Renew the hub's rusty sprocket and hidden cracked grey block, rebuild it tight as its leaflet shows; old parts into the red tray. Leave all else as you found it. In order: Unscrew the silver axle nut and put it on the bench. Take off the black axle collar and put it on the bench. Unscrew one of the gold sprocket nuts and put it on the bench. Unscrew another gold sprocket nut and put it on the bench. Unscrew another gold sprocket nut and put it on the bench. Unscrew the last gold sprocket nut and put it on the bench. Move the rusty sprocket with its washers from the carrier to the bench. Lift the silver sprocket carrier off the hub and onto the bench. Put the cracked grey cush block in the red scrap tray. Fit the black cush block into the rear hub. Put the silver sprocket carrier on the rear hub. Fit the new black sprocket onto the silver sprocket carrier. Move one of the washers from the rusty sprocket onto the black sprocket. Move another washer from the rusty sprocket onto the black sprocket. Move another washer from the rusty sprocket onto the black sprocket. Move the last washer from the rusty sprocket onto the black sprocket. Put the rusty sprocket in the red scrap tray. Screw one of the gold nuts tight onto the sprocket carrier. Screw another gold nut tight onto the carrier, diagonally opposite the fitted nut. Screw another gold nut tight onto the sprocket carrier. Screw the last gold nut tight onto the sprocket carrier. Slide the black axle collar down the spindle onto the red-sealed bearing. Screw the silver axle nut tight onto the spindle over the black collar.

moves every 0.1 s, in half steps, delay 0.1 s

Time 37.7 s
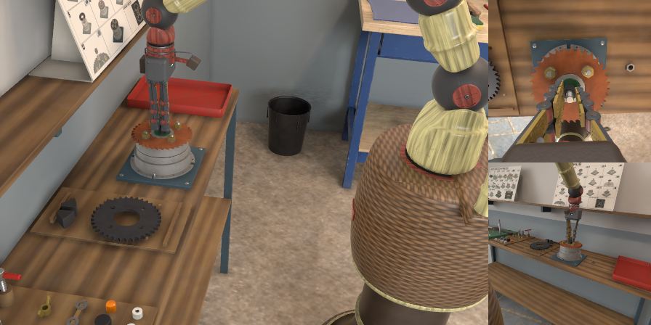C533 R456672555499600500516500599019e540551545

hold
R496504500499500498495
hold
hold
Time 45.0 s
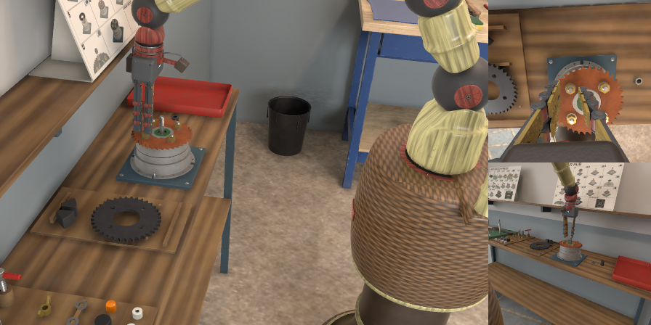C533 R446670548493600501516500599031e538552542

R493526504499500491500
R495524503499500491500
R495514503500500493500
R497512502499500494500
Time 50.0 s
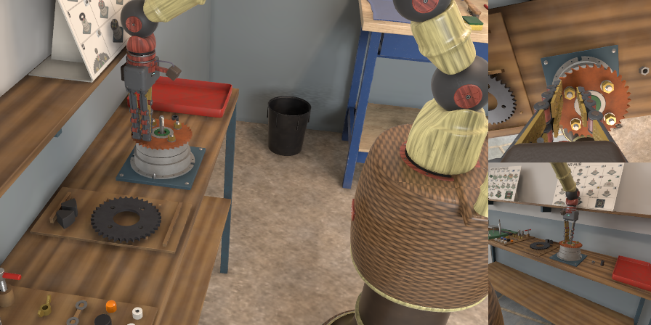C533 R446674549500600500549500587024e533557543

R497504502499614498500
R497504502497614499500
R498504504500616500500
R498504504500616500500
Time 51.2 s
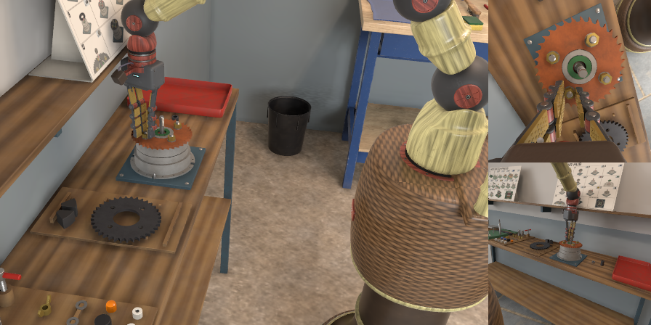C533 R446674549501600499592499462017e533557543

R494504506500388500500
R493504504500386500493
R493504504500386500504
R494504501500384500500
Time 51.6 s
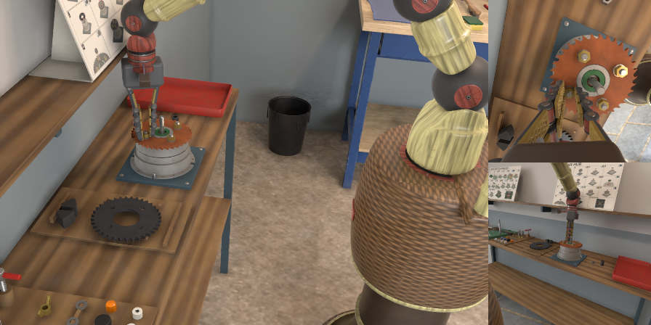C533 R446674549501600500590499544016e533558543

R494504501500384500500
R494504501500386500500
R494504501500386500500
R495504499500384500500
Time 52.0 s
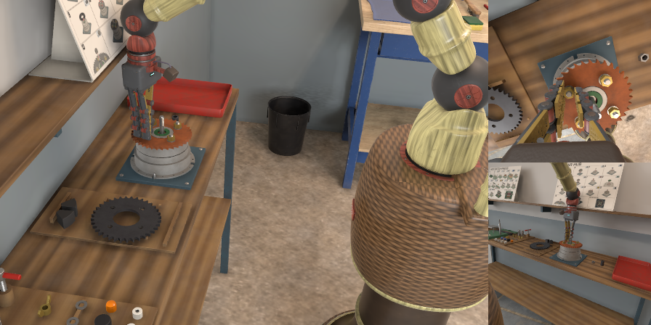C533 R446674549501600500524500597016e533558543

R495506499500384500500
R495506499500384500500
R497506499500384500500
R497506499500386500500
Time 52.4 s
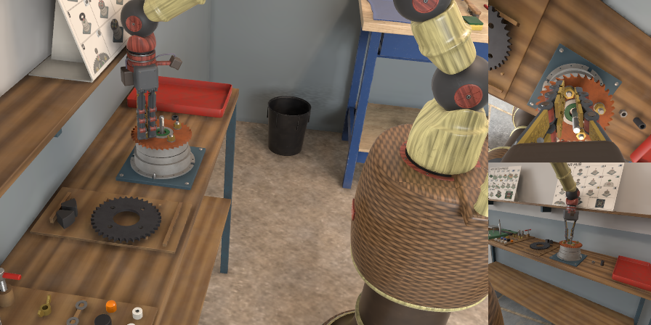C533 R446674549500600501441500581016e533557542

R497506499500386500500
R497506499499384498500
R498506501499384498500
R498506501499394498500
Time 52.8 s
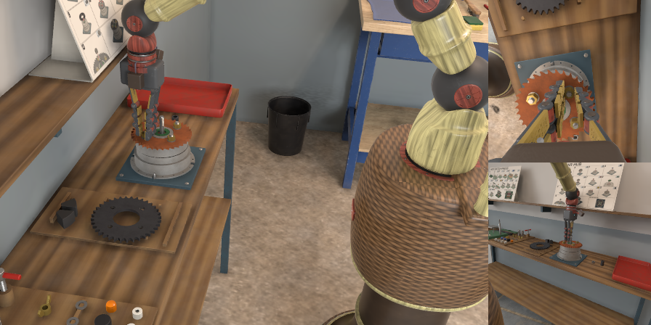C533 R446674548499600500400499507016e534557542

R498506501500434500500
R498506501500476500500
hold
hold
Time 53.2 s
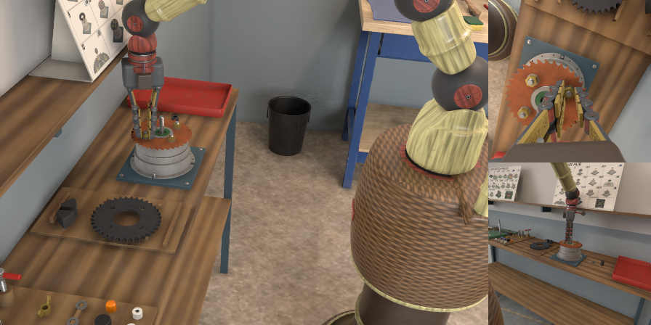C533 R446674548499600500403499477016e534557542

R498506501499502498510
R498506501499500498508
hold
R499506503499510498500
R498506501499550498500
R495504503500592500500
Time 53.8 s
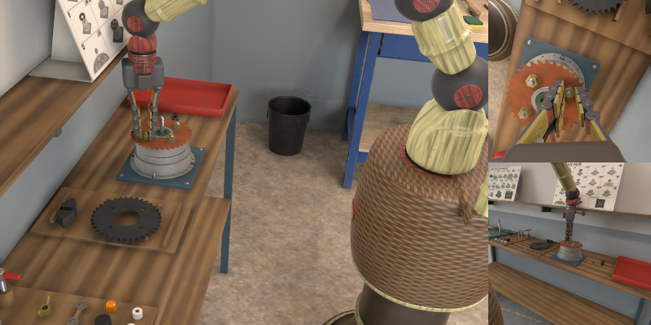C533 R446674548500600500401500484024e534557542

R495504503500612500500
R495504503499616498500
R495504503499616498500
R496504505500614500500
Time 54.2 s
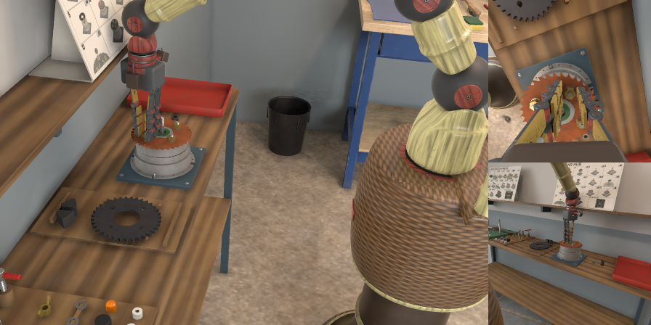C533 R446674548500600500422500562024e533557542

R496504505500614500500
R498504504500616500500
R497504502499616498500
R497504502499614498500
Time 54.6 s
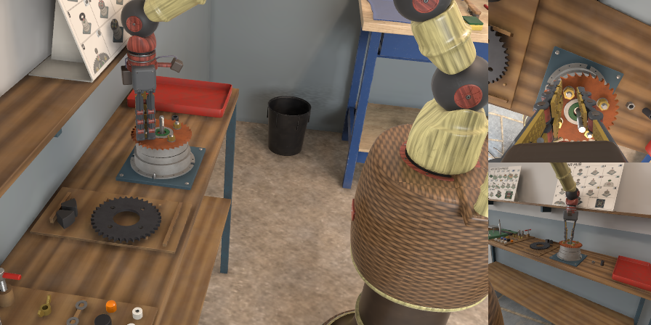C533 R446674549500600500497500600024e533557543

R496504505500614500500
R496504505500616500500
R498504504500616500500
R497504502500616500500
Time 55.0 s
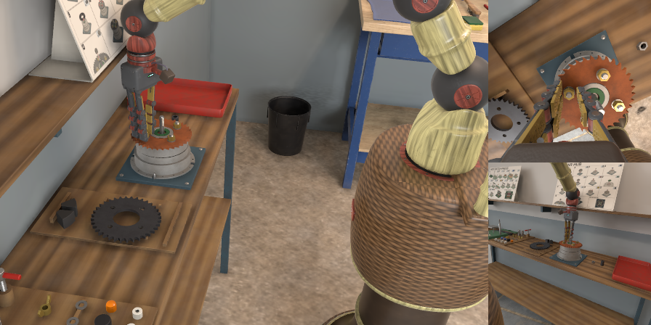C533 R446674549500600500574500567024e533557543

R497504502500614500500
R497504502499614498500
R499504503497616499500
R498504504500608500487
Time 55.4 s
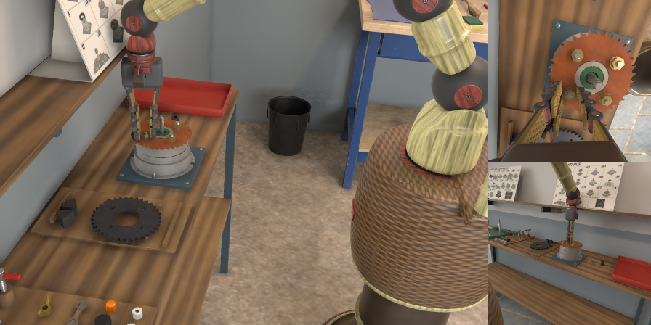C533 R446674549501600499597499476024e533557543

R497504502500566500500
R496506500500522500500
R497506502500504500500
R497504502500494500500
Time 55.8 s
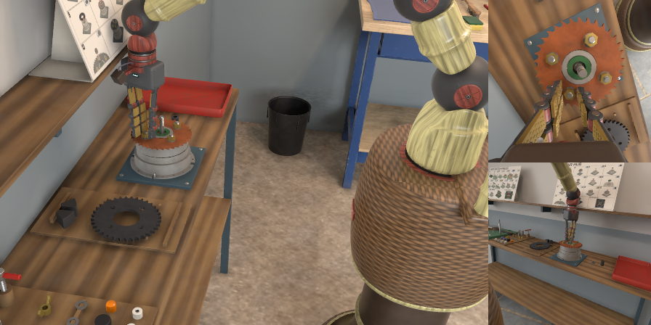C533 R446674549500600499586500448024e534557543

R497504502499452498500
R495504503499408498500
R496504505500388500500
R496504505500384500493
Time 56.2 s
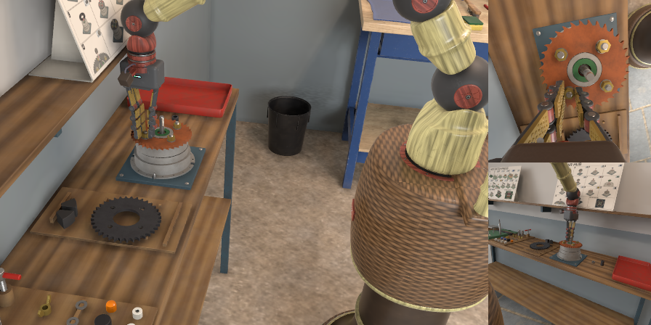C533 R446674549501600499600499491017e533557543

R495504503500384500504
R495504503500386500500
R495504503500386500500
R495504503500384500500
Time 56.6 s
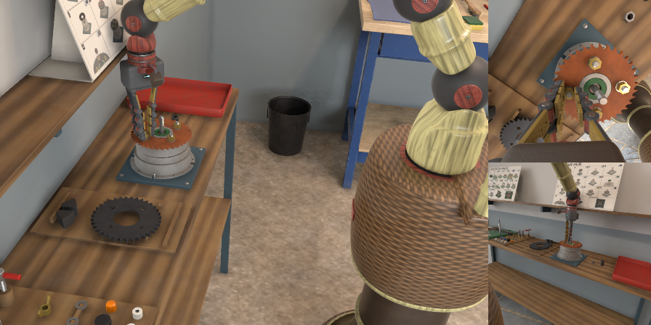C533 R446674549501600500571500570016e533558543

R496504500500384500500
R496504500500386500500
R496504500500386500500
R496504500500384500500
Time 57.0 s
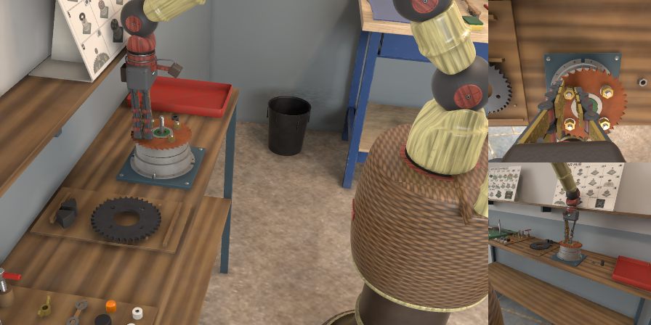C533 R446674549500600500481500598016e533557543

R498504501500384500500
R498504501500386500500
R498504501500386500500
R498504501500384500500
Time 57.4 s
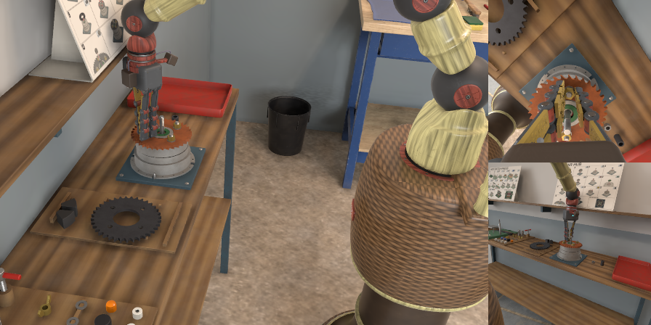C533 R446674548500600500413500549016e534557543

R498504501500384500500
R499504503500392500500
R499504503502434499500
R499504503502476499500
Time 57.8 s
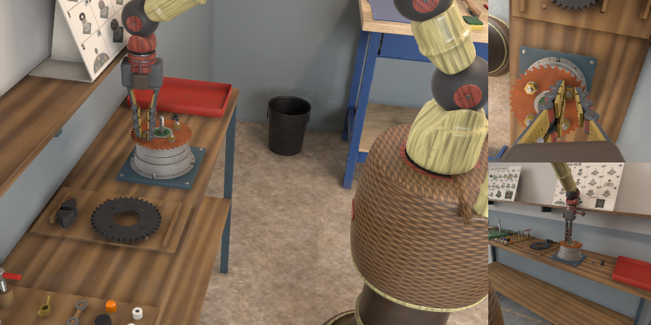C533 R446674548499600499402499482016e534557542

hold
hold
R498504504499502498510
R498504504499502498508
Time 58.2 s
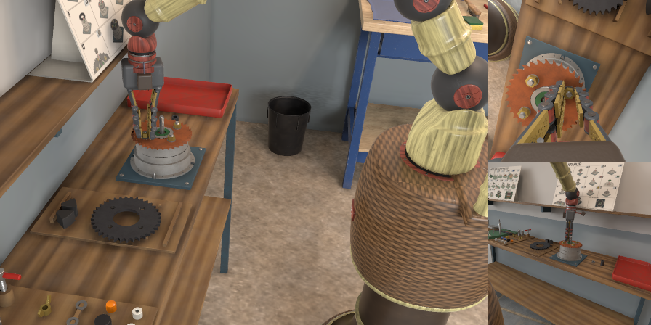C533 R446674548500600500403499477016e534557542

hold
R498504504500510500500
R498504504500550500500
R498504504499592498500
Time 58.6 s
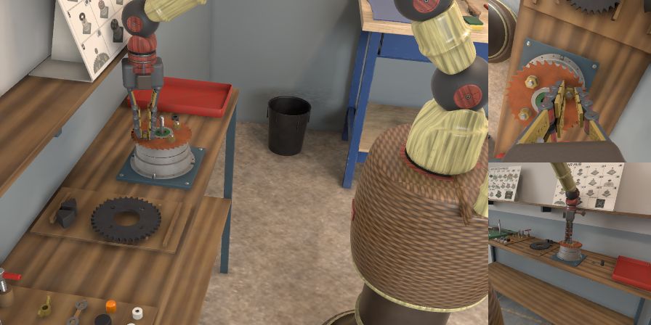C533 R446674548499600500400499493016e534557542

R498504504499612498500
R498504504500616500500
R497504502500616500500
R495504503499616498500
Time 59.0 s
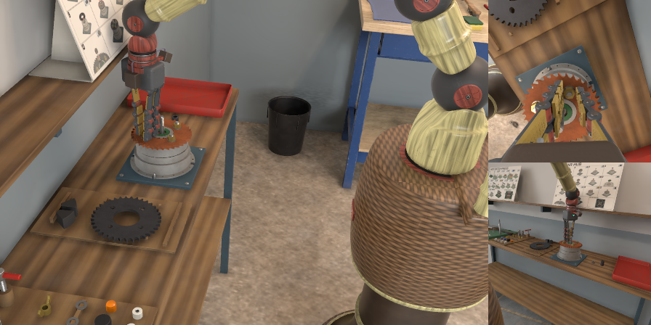C533 R446674548499600500429499570024e534557542

R493506504499616498500
R495506503499616498500
R497504502500614500500
R498504504500614500500
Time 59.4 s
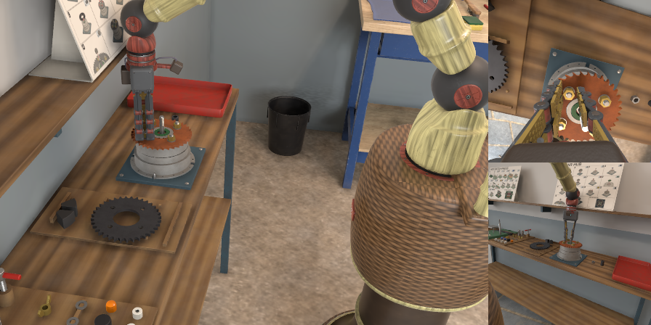C533 R446674549500600500508500600024e533557542

R498504504499616498500
R496504505499616498500
R496504505500614500500
R498504504500614500500
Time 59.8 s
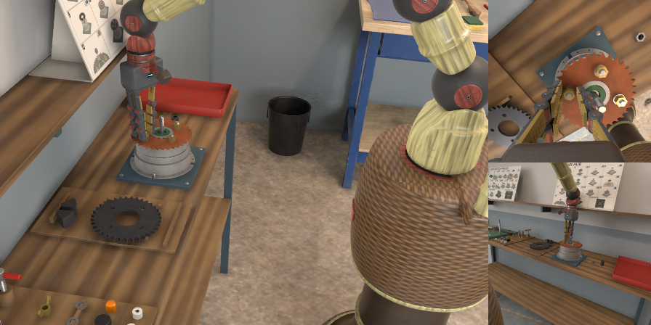C533 R446674549501600500581500558024e533558543

R498504501500616500500
R498504501500616500500
R497504502500614500500
R497504502499606498487
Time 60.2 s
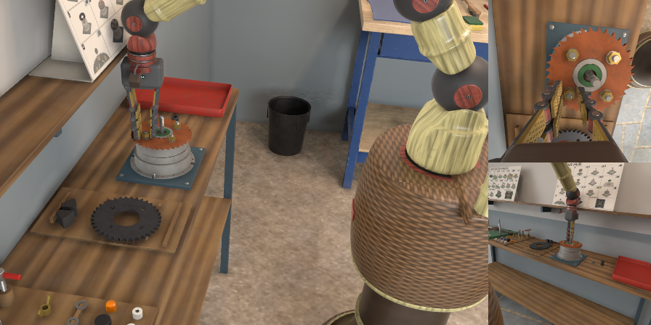C533 R446674549500600500597500476024e533557543

R497504502499568498500
R497506502500524500500
R497504502
R497504502500492500500
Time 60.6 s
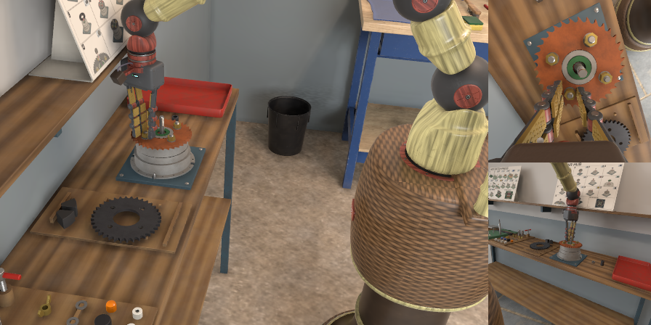C533 R446674549500600499586499448018e533557543

R495504503500452500500
R495504503500408500500
R496504505500388500493
R496504505499386498500
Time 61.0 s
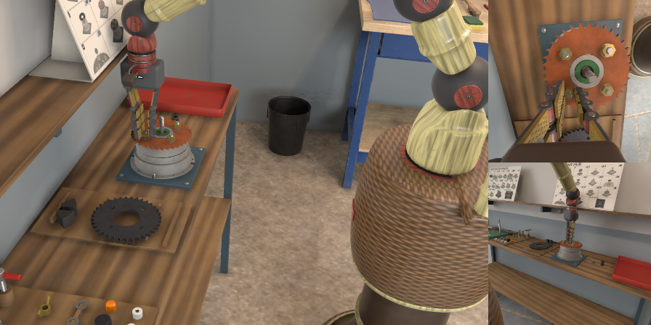C533 R446674549500600500600500503016e533557543

R495504503500386500500
R495504503500384500500
R495504503502384499500
R494504501502386499500
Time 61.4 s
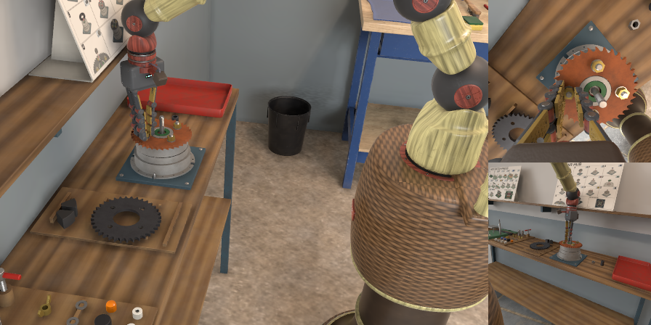C533 R446674549500600500563500578016e533557543

R494504501500386500500
R496504500500384500500
R496504500500384500500
R496504500500386500500
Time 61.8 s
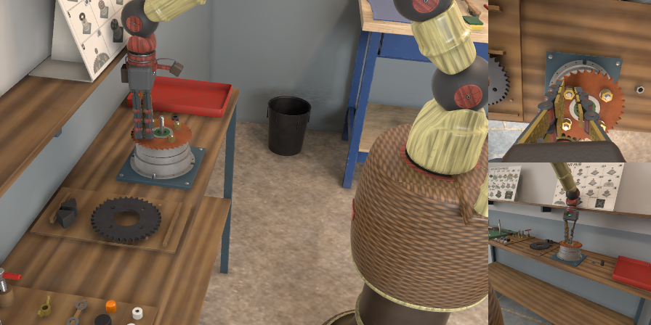C533 R446674549500600500481500598016e533557543

R496504500500386500500
R497504499500384500500
R498504501502384499500
R498504501502384499500
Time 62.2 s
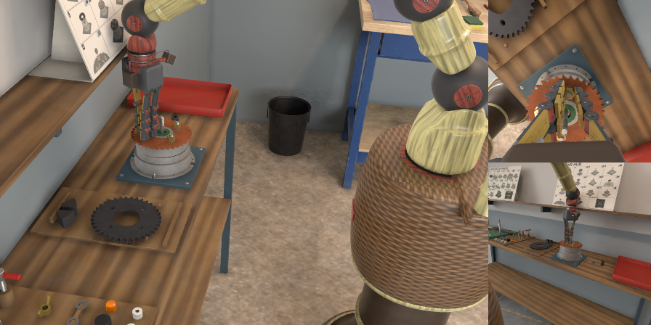C533 R446674548500600500408500539016e534557542

R498504501500386500500
R499504503500394500500
R499504503500432500500
hold
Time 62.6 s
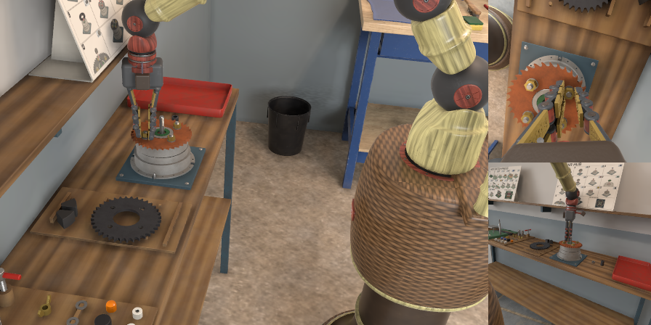C533 R446674548499600500402499479016e534557542

hold
hold
R499504503499500498510
R499504503499500498508
hold
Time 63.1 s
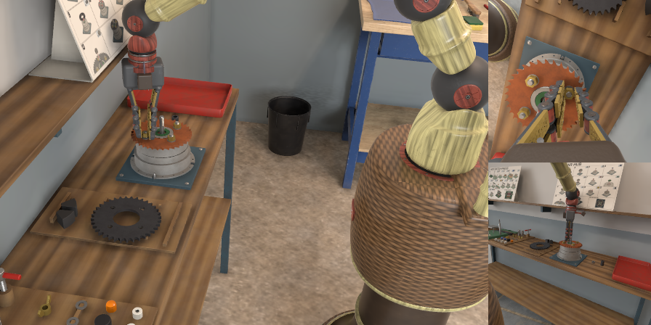C533 R446674548499600499403499477016e534557543

R499504503500510500500
R497504502500550500500
R495506503499592498500
R493506504499612498500
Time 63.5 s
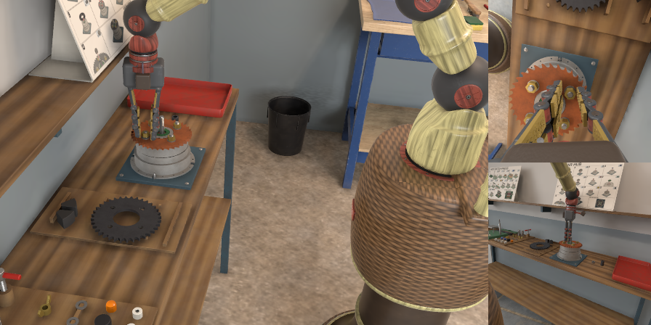C533 R446674548499600500403499523024e534557542

R493506504499616498500
R495504503499616498500
R498504504499614498500
R498504504502614499500
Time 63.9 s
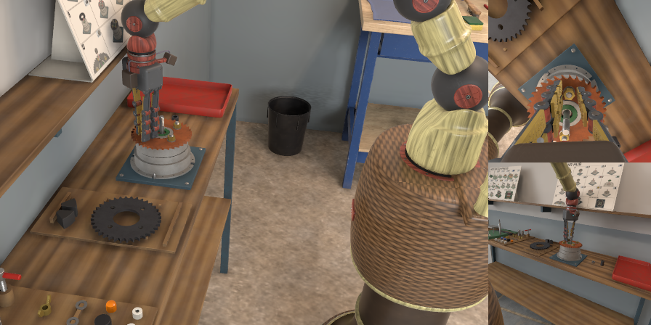C533 R446674549500600500455500589024e534557543

R495504503502616499500
R495504503500616500500
R496504505498614501500
R498504504499614498500
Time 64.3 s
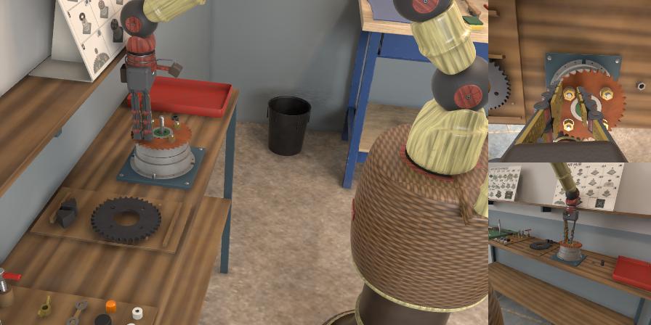C533 R446674549500600500529500596024e533557543

R498504504499616498500
R497504502500616500500
R498504504500616500500
R498504504500614500500
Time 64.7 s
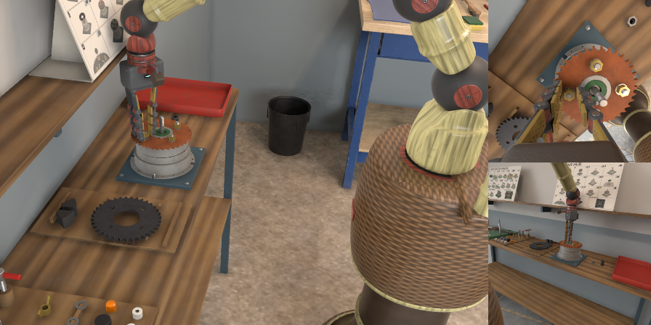C533 R446674549501600500592500539024e533557543

R497504502500614500500
R498504501500616500500
R498504501499608498487
R497504502497566499500
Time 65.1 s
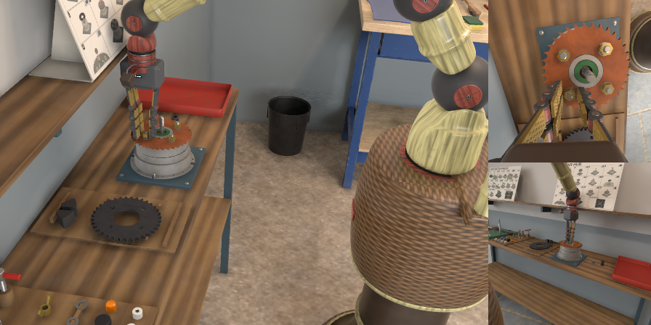C533 R446674549501600500590499457024e533557543

R495504503500522500500
R497504502500504500500
R497504502500494500500
R495504503500452500500
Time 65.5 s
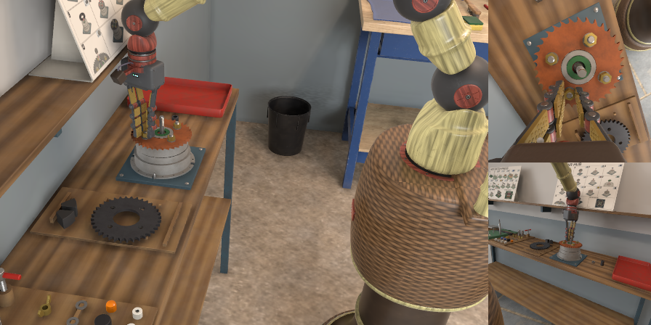C533 R446674549500600499589499454017e534557543

R495504503500408500500
R495504503500388500493
R495504503500384500504
R495504503500384500500
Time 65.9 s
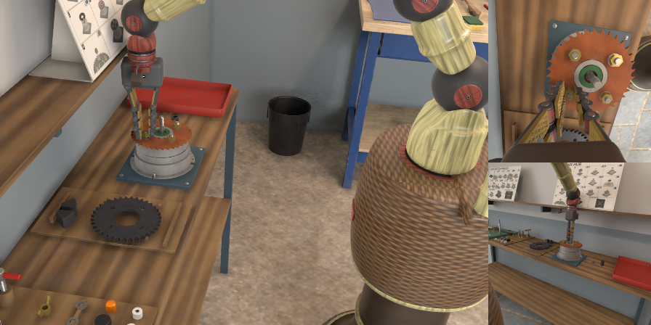C533 R446674549500600499594500534016e533557543

R495504503500386500500
R497506502500386500500
R497506502500384500500
R497506502502384499500
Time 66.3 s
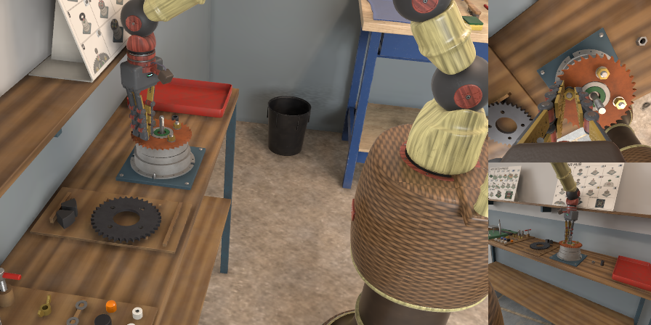C533 R446674549500600500544500590016e533557543

R497506502502386499500
R497506502500386500500
R498506504499384498500
R499506503502384499500
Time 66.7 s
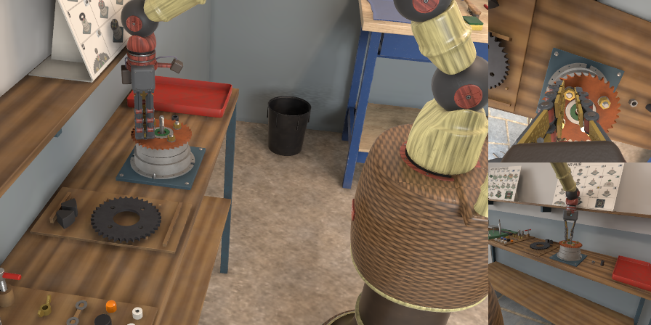C533 R446674548500600500460500592016e533557543

R499506503502386499500
R499506503502386499500
R498506504502384499500
R498506504502384499500
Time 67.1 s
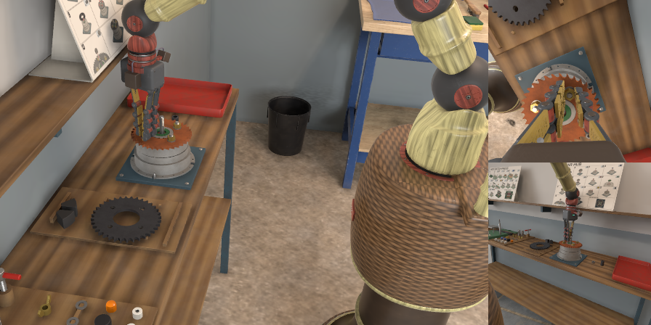C533 R446674548499600500402499518016e534557542

R499506505500392500500
R499506505500434500500
R498506504502476499500
hold
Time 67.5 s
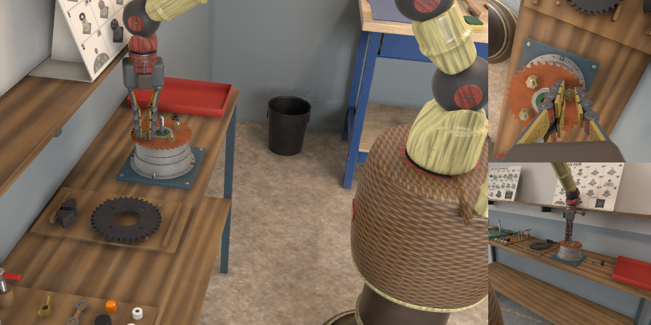C533 R446674548499600500403499477016e534557543

hold
R498506504499502498510
R498506504499502498508
hold
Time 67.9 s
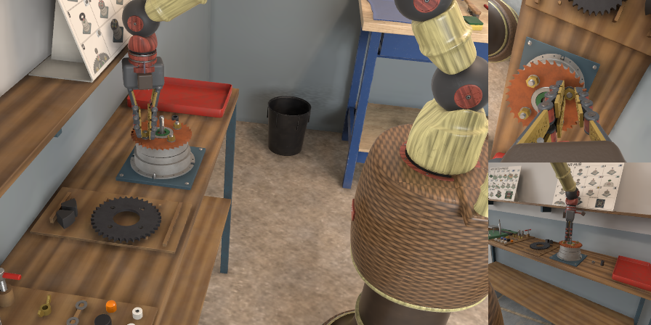C533 R446674548499600499403499478016e534557543

R498506504500508500500
R498506504500548500500
R495504503499592498500
R494504501499612498500
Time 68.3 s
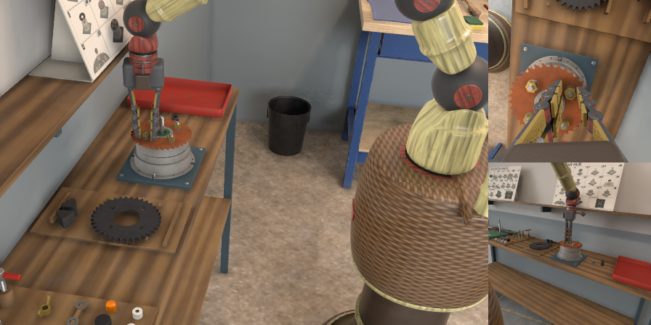C533 R446674548499600499401499513024e534557543

R495504503501616497500
R497504502502616499500
R497504502500614500500
R497504502500614500500
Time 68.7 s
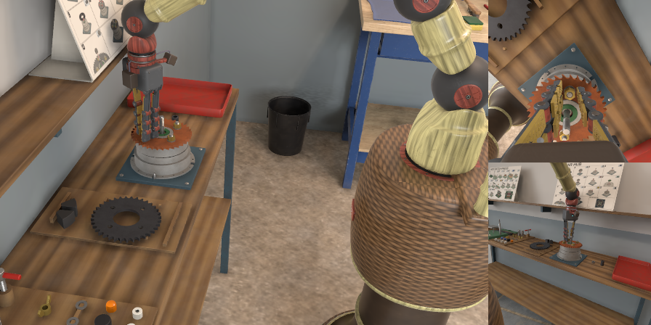C533 R446674548500600500455500589024e534557542

R498504504499616498500
R497504502499616498500
R495504503500616500500
R495504503500614500500
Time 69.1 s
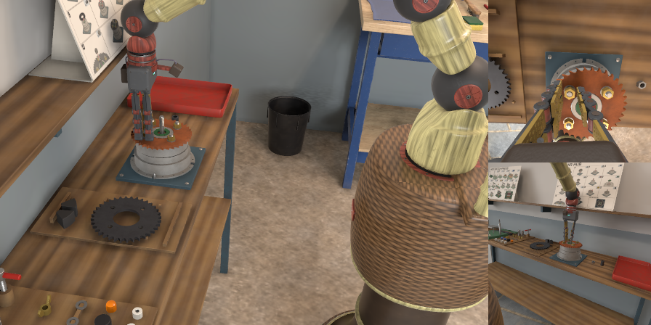C533 R446674548500600500530500596024e533557542

R497504502500614500500
R498504504500616500500
R497504502500616500500
R497504502500614500500
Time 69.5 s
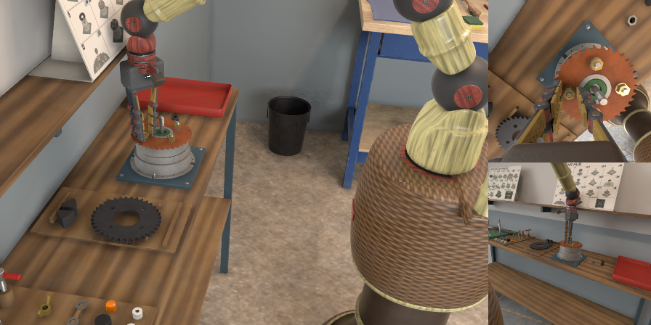C533 R446674548501600500592499539024e533557542

R497504502498614501500
R497504502498616501500
R498504504499608498487
R497504502499566498500
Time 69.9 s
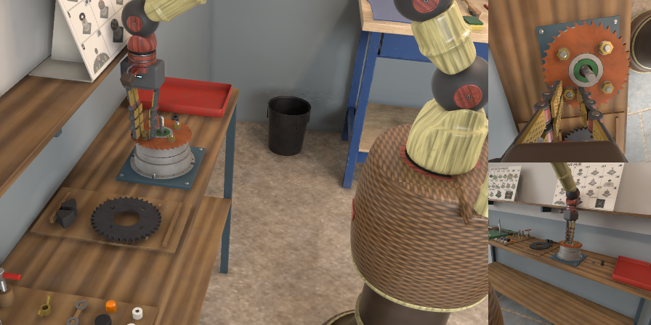C533 R446674548500600499590499457024e533557543

R495506503500524500500
hold
R497504502500492500500
R497502502499456498500
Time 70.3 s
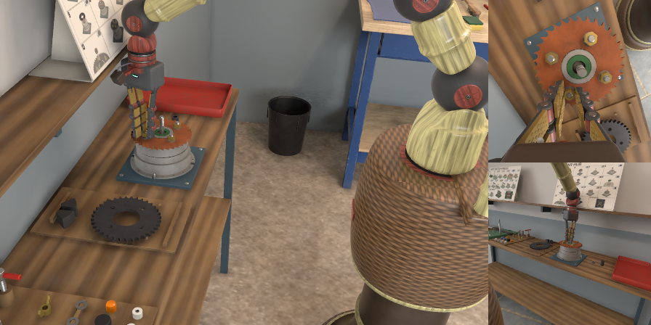C533 R446674548500600499586500450017e534557543

R498502504499418498500
R498502504500400500500
R498502504500396500494
R495502503500396500500
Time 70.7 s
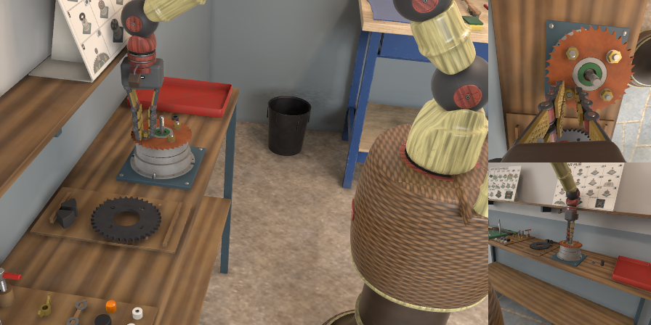C533 R446674548500600499599500516016e534557543

R495502503500396500500
R495502503500396500500
R497502502500398500500
R497502502500398500500
